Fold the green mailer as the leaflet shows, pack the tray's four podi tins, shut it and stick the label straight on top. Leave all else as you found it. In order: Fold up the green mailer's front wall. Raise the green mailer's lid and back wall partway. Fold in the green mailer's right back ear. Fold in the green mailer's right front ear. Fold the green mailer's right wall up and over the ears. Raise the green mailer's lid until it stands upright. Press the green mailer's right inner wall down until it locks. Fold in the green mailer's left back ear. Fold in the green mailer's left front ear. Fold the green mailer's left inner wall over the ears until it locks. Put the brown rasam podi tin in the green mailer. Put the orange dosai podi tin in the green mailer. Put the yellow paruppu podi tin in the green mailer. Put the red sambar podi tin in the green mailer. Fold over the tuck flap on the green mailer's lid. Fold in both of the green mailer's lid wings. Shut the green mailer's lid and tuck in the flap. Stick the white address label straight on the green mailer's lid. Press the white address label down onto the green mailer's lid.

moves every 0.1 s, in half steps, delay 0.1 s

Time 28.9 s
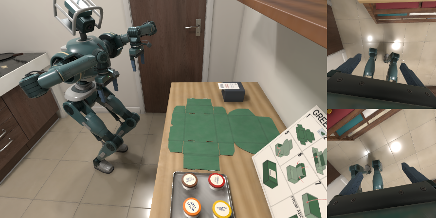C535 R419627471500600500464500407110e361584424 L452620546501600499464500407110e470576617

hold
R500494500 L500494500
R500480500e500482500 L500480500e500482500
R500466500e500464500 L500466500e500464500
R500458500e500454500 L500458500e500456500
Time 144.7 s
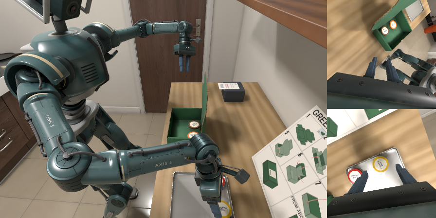C535 R533643329526596492470500405078e444582318 L519604483494588453417470453026e463563554

R516548502
R510542501
R506534498
R504520499
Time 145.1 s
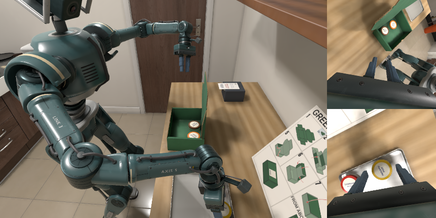C535 R536652329526596492470500405078e448586322 L519604483494588453417470453026e463563554

R503506501
hold
R500500500500500500494
hold
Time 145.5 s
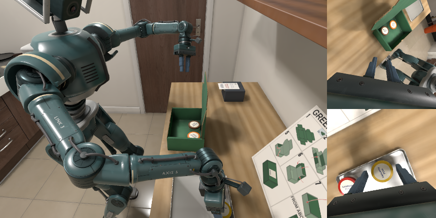C535 R536654329526596492470500405078e448587323 L519604483494588453417470453026e463563554

R500500500500500500494
R500500500500500500494
R500500500500500500494
R500500500500500500494
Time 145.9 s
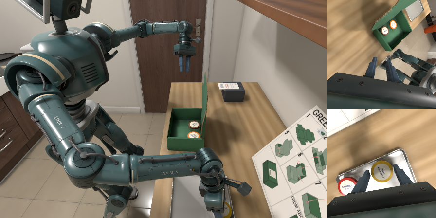C535 R536654329526596492470500405064e448587323 L519604483494588453417470453026e463563554

R500500500500500500494
R500500500500500500494
R500500500500500500494
hold
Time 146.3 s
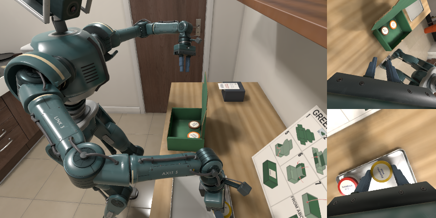C535 R536654329526596492470500405056e448587323 L519604483494588453417470453026e463563554

hold
R500500500500500500494
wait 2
R496460501e494476484
R490420507
R475406531500498500500
R461420560500494500500
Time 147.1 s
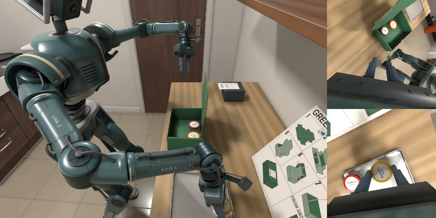C535 R535646330527596492470500405056e447583320 L519604483494588453417470453026e463563554

R449436582499492498500
R443448598499490498500
R443456608500490500500e497490495
R446460613502488499500e509488503
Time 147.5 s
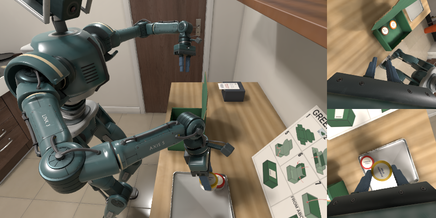C535 R525632346528596492476499403056e442579315 L519604483494588453417470453026e463563554

R450466616502488499500
R453470621500488500500
R466478624501488502500
R478486628501486502500
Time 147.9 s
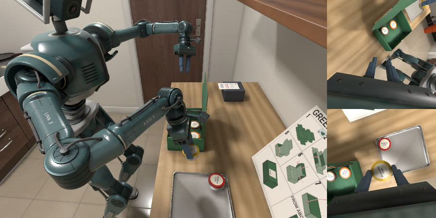C535 R514624370529595495484499401056e446578318 L519604483494588453417470453026e463563554

R489496630501486502500e567506571
R499504631500486500500e566506581
R504510632500486500500e563510590
R504518632503486501500e556514597
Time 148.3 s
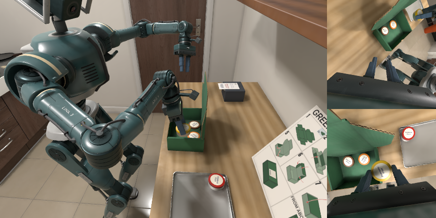C535 R511623397529596497494499400056e460579332 L519604483494588453417470453026e463563554

R503522630503486501500e547512599
R503528623501486502500
R503546604500488500500
R502566578500490500500
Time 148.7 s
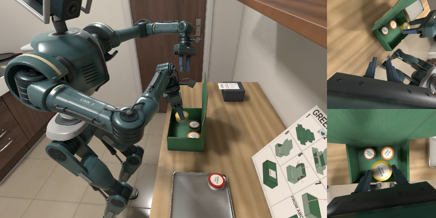C535 R511628425528596501504500400056e470582354 L519604483494588453417470453026e463563554

R500582543
R500588517
R499580503
R502564499
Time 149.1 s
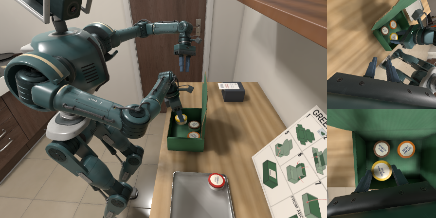C535 R511644436527596502508499400056e470590364 L519604483494588453417470453026e463563554

R501544497
R501528497
R499518498e499502498
R499518498
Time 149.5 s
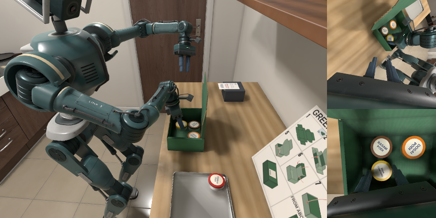C535 R512652436528596502508500400056e469594365 L519604483494588453417470453026e463563554

hold
hold
R500500500500500500500
hold
